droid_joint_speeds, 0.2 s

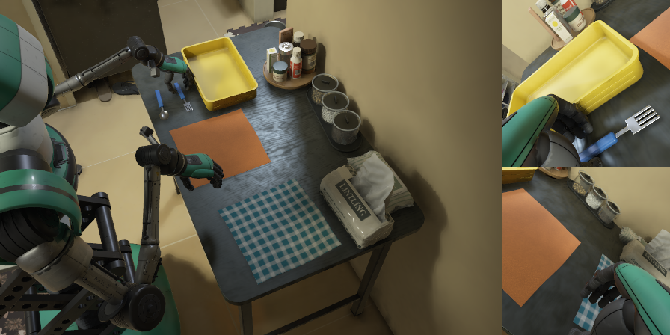R joints 30 25 -50 129 8 -97 48, 405 -25 110, 0 0 -100, 99 15 0, 42, tips 15 18 124, 21 75 125, 4 76 125, -12 76 122, -28 78 109. L joints 1 35 17 101 39 -65 -5, 474 445 23, 0 0 -100, -100 -5 0, 34, tips 15 -22 124, 21 -71 125, 4 -71 126, -12 -72 122, -28 -74 109. Torso joints 241. Base. Camera 278 -775 1127, 21 58 -79, 93 -37 -2

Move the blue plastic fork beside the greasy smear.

[0.01, -0.01, 0.00, -0.01, 0.00, 0.00, 0.00, 0.56, 0.000, 0.000, 0.000, 0.000, 0.000, 0.000, 0.000, 0.000, 0.000, 0.000, 0.000, 0.000, 0.000, 0.000, 0.000, -0.01, -0.05, -0.05, -0.12, -0.03, 0.13, -0.05, 0.65, 0.000, 0.000, 0.000, 0.000, 0.000, 0.000, 0.000, 0.000, 0.000, 0.000, 0.000, 0.000, 0.000, 0.000, 0.000, 0.000, 0.000, 0.000, 0.00]
